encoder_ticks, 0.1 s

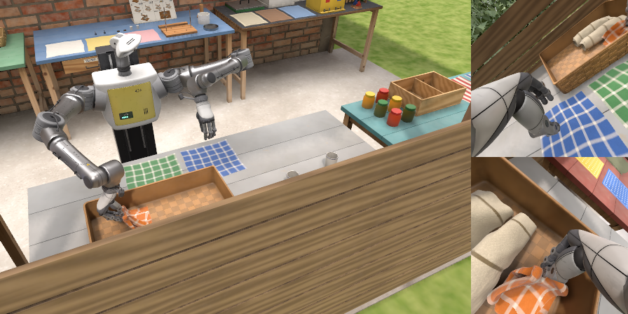R joints 97 47 -104 61 -76 82 -60, 724 -214 61, 0 40 -92, 0 -92 -40, 0, tips 17 39 135, 26 51 135, 9 53 136, -11 51 131. L joints 86 90 -64 130 -100 75 -116, 485 258 193, 0 0 -100, -100 -1 0, 49, tips 13 -18 134, 25 -83 136, 6 -84 135, -11 -84 131. Torso joints 566. Base. Camera 1845 -213 1188, -71 33 -62, 42 91 0
3153,2579,860,2745,1185,2977,1366,0,17,39,135,26,51,135,9,53,136,-11,51,131,3031,3076,1322,3527,909,2906,733,49,13,-18,134,25,-83,136,6,-84,135,-11,-84,131,566,0,0,2048

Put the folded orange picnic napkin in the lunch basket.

3142,2581,853,2748,1171,2965,1368,1,22,79,116,19,33,125,6,41,130,-11,52,131,3031,3076,1322,3527,909,2906,733,49,13,-19,134,25,-83,136,6,-83,135,-11,-83,131,566,0,0,2048
